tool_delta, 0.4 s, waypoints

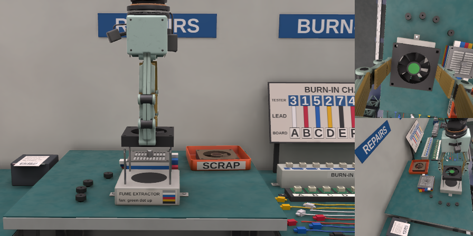R -61 186 939, 0 100 0, 0 0 100, 107. Base. Camera 334, 0 17 99, 100 0 0

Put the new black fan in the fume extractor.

R501500506500500501496 B500500500
